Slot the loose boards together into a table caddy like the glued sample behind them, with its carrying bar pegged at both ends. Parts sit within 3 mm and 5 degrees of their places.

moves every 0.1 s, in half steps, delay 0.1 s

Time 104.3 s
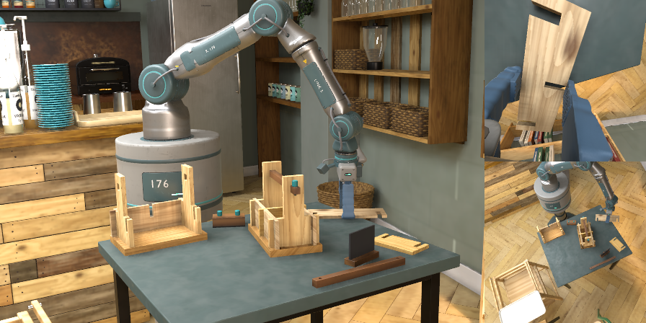C512 R572623655501599513505487599069e520480668

hold
hold
R497496501500500500510
R497496501500500500509
hold
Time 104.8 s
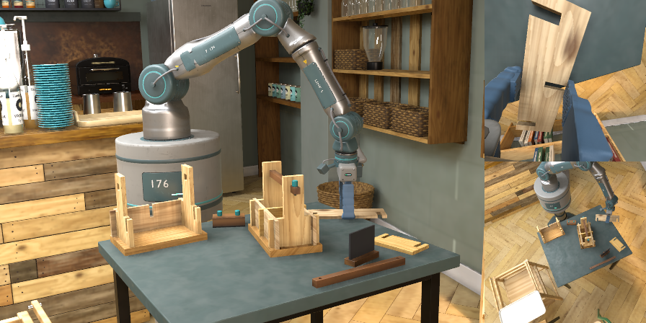C512 R572623655501599513505487599069e520480668

hold
hold
R498496504
R499490506
R498474508
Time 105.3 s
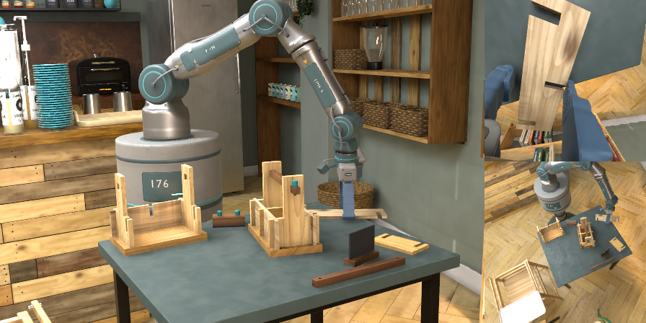C512 R572622655501599513505487599078e520480668

R498458508
R497458505
R498466504
R497482501
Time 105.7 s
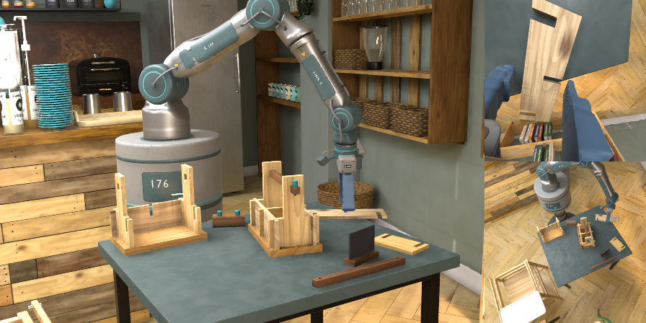C512 R572616656501599513505487599078e518475669

hold
hold
R499496502
R498496504500498500475
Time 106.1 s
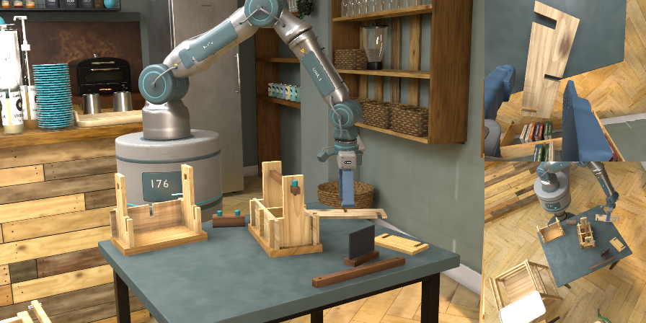C512 R572614656501599513505487599078e517474670

R496494504499494502500
R491492509500486504460
R484486514498474508477
R477484520498464513500
